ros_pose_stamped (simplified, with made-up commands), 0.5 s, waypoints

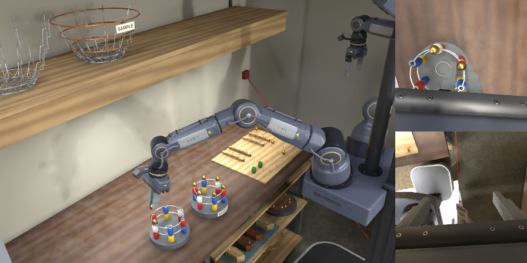R 279 -375 378, 0 0 -100, 0 -100 0, 110. L 444 734 137, 3 25 -97, 99 -12 0, 15. Base. Camera -429 1287 993, 65 -59 -48, -69 -73 -4
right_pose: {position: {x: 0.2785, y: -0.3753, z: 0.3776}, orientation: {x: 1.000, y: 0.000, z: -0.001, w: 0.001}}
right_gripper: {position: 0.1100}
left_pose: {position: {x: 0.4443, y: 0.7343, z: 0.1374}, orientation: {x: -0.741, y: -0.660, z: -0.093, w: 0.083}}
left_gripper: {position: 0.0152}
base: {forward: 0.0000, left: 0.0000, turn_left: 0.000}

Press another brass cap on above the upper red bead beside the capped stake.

right_pose: {position: {x: 0.2785, y: -0.3760, z: 0.3774}, orientation: {x: 1.000, y: 0.000, z: -0.001, w: 0.001}}
left_pose: {position: {x: 0.4445, y: 0.7337, z: 0.1241}, orientation: {x: -0.741, y: -0.659, z: -0.097, w: 0.087}}
left_gripper: {position: 0.0000}
base: {forward: -0.0004, left: 0.0001, turn_left: 0.000}
